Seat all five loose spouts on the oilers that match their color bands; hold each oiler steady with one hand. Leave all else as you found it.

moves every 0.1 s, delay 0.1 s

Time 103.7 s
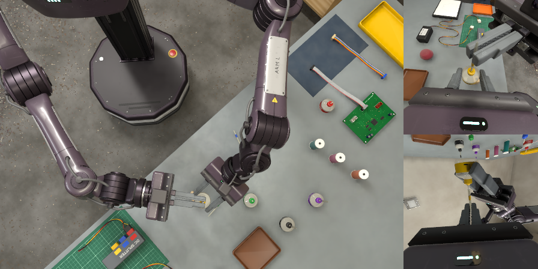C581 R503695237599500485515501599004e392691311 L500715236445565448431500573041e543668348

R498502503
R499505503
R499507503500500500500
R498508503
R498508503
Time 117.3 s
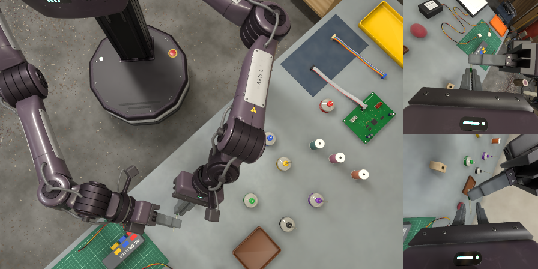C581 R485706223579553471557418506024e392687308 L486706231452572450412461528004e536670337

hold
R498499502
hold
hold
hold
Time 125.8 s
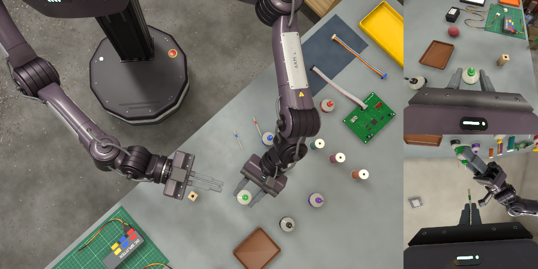C581 R513696246596500472528500596003e391703318 L528726238453565440422500562040e545672355

L465484516500515500500
L466486516500513500500
L474490513500509500500
L483493508500506500500
R499499502 L491496504
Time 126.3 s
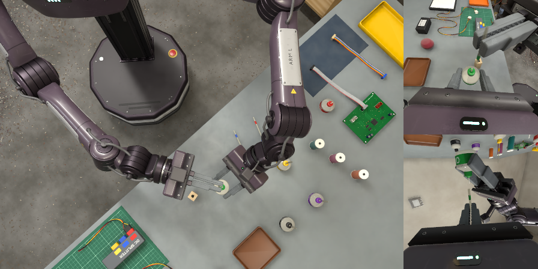C581 R513696246596500472528500596003e391703318 L512720245441566452438501578040e545669354

hold
hold
L499499502
hold
R499500501
L499499501
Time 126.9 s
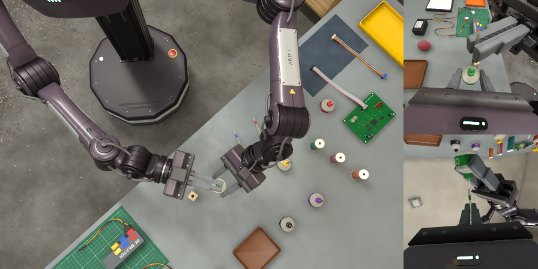C581 R513696246596500472528500596003e391703318 L511719246440565454439500579040e545669354

R499500502
R499500502
hold
hold
hold
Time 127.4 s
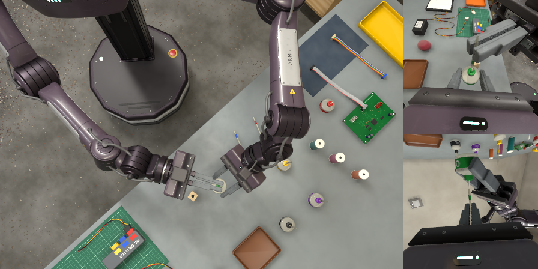C581 R514697246596500472528500596003e392703318 L511719246440565454439500579040e545669354

R499499502
R499500502
R499501502
R499501502e500494495
R499501502e498494494
R498502501e499495495
R498502501e502496497
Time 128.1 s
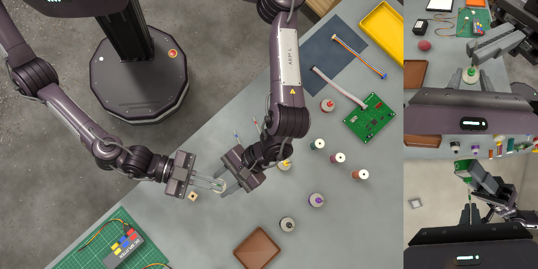C581 R514698246596500472528500596003e391702317 L511719246440565454439500579040e545669354

R498502501
hold
hold
hold
R499503502
R499506501
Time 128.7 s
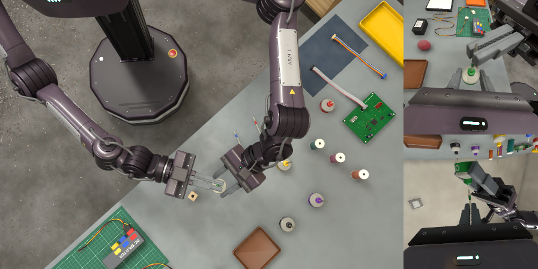C581 R514699246596500472528500596003e390702317 L511720246440566454439500579040e545669354

R499508501
R498508501
R498509502
R498509501
R498509501
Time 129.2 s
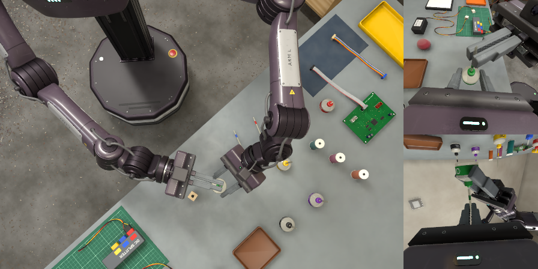C581 R514701246596498473527500596004e390703317 L511720246441566454439500579040e545669354

R499505501
R499502502
R499498502
R498497502
R498496502
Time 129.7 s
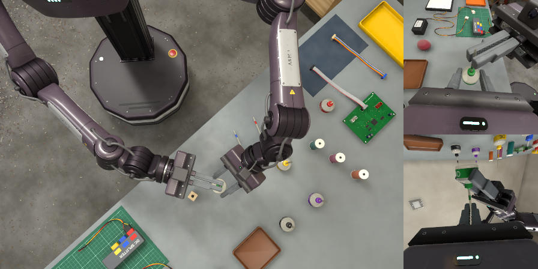C581 R514701246596499472528500596004e390703317 L511720246440565454439500579040e545669354

hold
R499498501
hold
hold
R498498502500500500514
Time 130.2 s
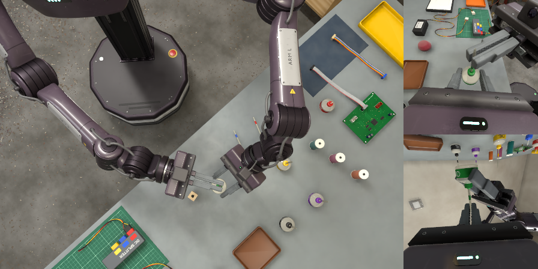C581 R514701246596500472528500596004e390702317 L511719245440565453439500579040e545669354

hold
hold
hold
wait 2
R497499502 L499499500500499500500
R488499504 L503500496500495500500
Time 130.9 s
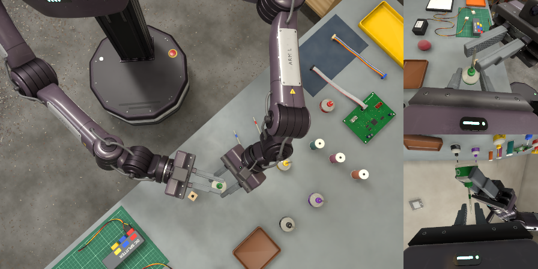C581 R514700246596500472528500596018e390702317 L511719246440565454439500579040e545669354

R480499507501499500500 L510501491500490500500
R478499508506499499500 L520505486500485500500
R481499508511498498506 L529509483500483500500
R486501509515497499500 L535514483500482500500
R489501509517497499500 L537519485499482500500
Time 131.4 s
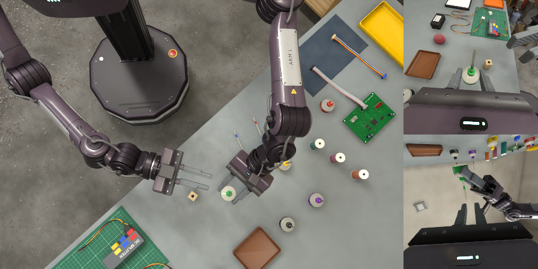C581 R505701249597501474526491596018e383708319 L520722239451566443424500565040e545670355

R490501511517497498500 L534523489499482499500
R490502512518498499500 L528525494500482499500
R491502513518498499500 L517525500500485500500
R491503514518498499500 L508524504500489500500
R492504515518498499500 L502521503500494499500
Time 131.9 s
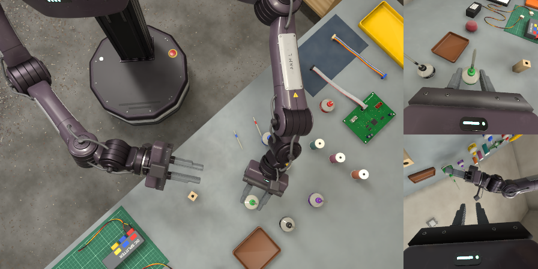C581 R500702255598507480521459589024e381712323 L536735234471566430407499538040e545675357

R493504515518498500500 L499516501
R495504515518499500500 L499512501
R496504515518499500500 L499508502499500500524
R496504516518499500500
R497503515516499501500 L499500502500500500500
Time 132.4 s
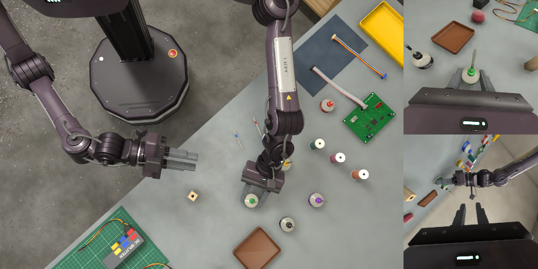C581 R497705262598513486519431569024e382716327 L537744234475565429405500533040e544678357

R498502510510499501500 L499499501
hold
hold
hold
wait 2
R498501507508500500500 L500489504
